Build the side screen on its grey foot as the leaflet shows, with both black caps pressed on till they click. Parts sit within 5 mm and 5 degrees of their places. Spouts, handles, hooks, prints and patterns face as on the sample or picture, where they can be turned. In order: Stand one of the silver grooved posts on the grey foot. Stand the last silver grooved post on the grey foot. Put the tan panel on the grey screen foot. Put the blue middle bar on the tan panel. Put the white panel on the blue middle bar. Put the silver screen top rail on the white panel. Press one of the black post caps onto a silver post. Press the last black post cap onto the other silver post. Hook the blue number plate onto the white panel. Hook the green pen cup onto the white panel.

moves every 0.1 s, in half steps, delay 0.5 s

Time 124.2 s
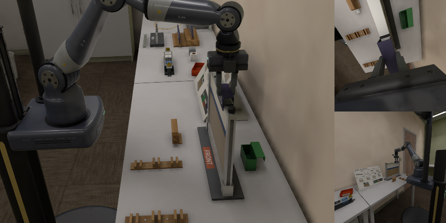C529 R542621485501600500600499503031e462547510

R496506499
R496502500
hold
hold
R498500500500500500519
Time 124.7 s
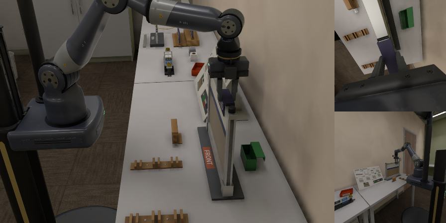C529 R542626485501600500600499503031e463549510

hold
hold
hold
hold
hold
hold
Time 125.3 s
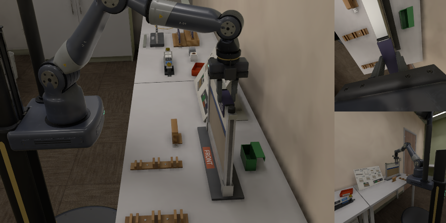C529 R542626485501600499600499503033e463549510

hold
R496498500
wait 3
R498482500
R498462500
R492442503
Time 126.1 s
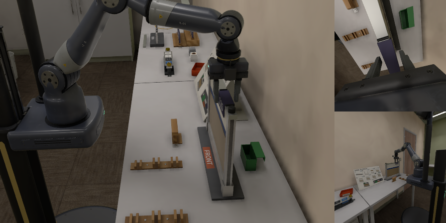C529 R542626485501600500600499503050e463549510

R483436506
R457450513
R434470518500502500500
R416486520
R411494517
R429498513
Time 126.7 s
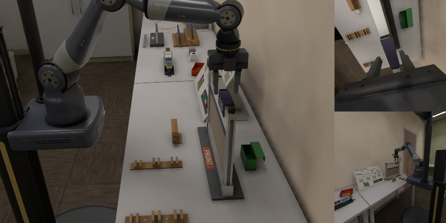C529 R541617486501600500600499503050e461547511

R451500508
R476500503
hold
R498500500
hold
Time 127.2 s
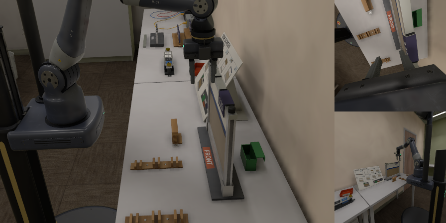C529 R522612490501600499600499502050e445535515

B501500500
B507502500
B519506500
B532510500
B544513500
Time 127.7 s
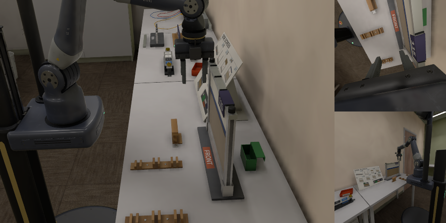C529 R518612491501600500600499502050e440533517

B552515501
B557517501
B559518500
B556517500
B551515501
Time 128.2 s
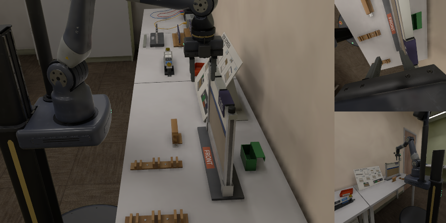C529 R527612494501600500600499502050e447533519

B544513501
B533510500
B520506500
hold
hold
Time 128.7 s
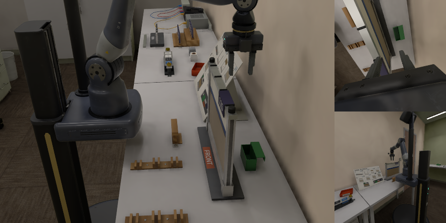C529 R558612504501600500600499502050e477533529

hold
hold
hold
hold
hold
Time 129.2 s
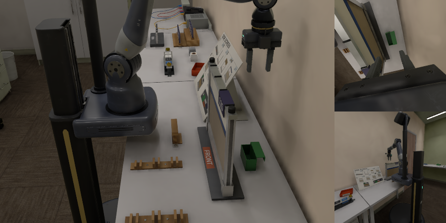C529 R571612508501600499600499502050e492532534

E496500
E478500
E454500
E438500
E442500
hold
